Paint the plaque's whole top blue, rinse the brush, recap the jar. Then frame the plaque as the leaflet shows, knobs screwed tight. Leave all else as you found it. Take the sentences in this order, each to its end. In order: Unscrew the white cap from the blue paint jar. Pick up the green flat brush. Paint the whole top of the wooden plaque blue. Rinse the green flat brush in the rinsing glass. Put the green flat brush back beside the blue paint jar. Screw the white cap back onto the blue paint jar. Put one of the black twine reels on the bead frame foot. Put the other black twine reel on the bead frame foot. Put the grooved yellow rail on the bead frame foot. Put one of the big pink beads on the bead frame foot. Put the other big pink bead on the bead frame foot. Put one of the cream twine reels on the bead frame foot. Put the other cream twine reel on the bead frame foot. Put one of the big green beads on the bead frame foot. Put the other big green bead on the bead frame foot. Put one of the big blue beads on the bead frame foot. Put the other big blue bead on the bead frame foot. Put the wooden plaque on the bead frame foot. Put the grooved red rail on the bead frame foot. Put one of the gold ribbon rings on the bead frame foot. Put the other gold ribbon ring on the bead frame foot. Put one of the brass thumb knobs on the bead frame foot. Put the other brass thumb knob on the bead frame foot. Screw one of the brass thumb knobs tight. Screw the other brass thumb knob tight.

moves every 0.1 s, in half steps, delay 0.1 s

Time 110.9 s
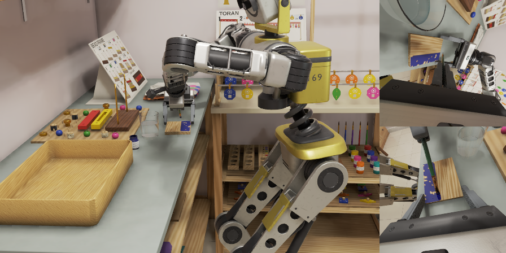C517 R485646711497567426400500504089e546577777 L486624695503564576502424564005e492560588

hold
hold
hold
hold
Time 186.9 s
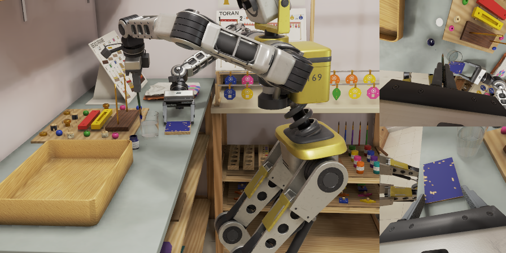C517 R485646711497567426400500504089e546577777 L461597664500592539503461592005e499543581

L565516580537500499500
L555546570537500499500
L541572555537500499500
L533588544537500499500
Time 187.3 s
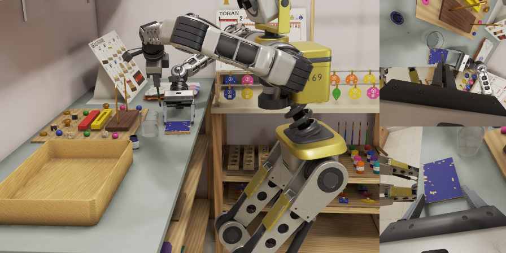C517 R485646711497567426400500504089e546577777 L473605679501578563503437578005e496551578

L524588539531500499500
L515580536525500499500
L504558537514500500500
L495536531506500500500
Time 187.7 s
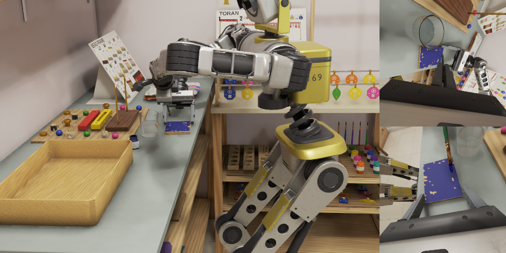C517 R485646711497567426400500504089e546577777 L477622688502565576502424565005e493565579

L496518519
L497506506
hold
hold
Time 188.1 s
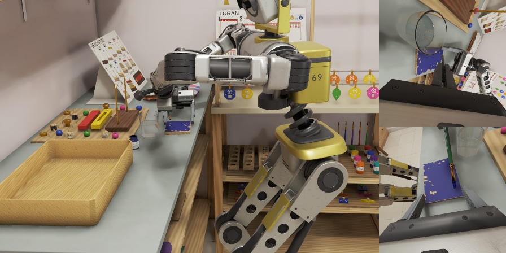C517 R485646711497567426400500504089e546577777 L476624690502564577502423564005e492568581

hold
hold
hold
hold
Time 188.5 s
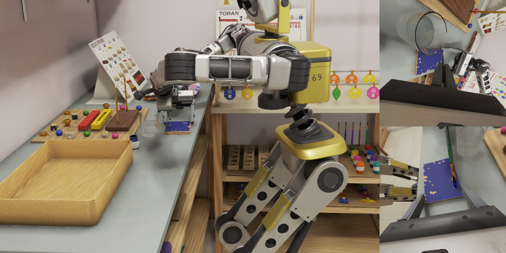C517 R485646711497567426400500504089e546577777 L476624690502564577502423564005e492567581

hold
hold
hold
hold
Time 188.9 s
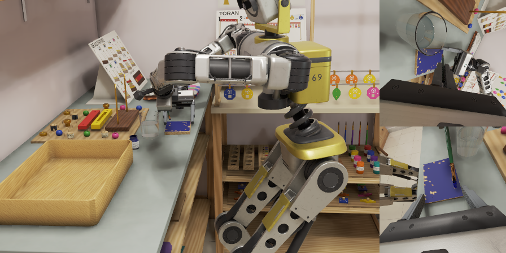C517 R485646711497567426400500504089e546577777 L476624690502564577502423564005e492567581

hold
hold
hold
hold
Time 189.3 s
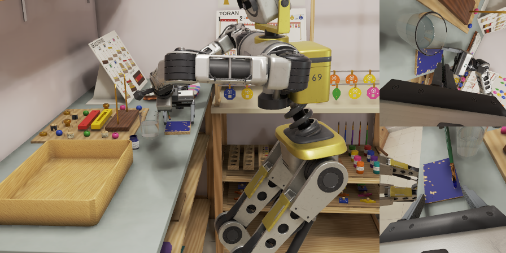C517 R485646711497567426400500504089e546577777 L476624690502564577502423564005e492567581

hold
hold
hold
hold
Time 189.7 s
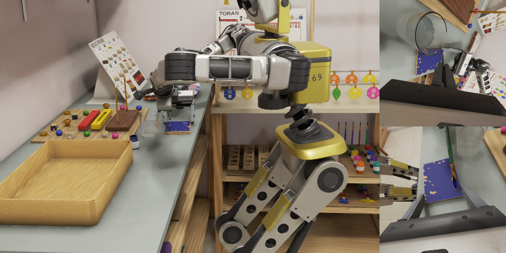C517 R485646711497567426400500504089e546577777 L476624690502564577502423564005e492567581

hold
hold
hold
hold
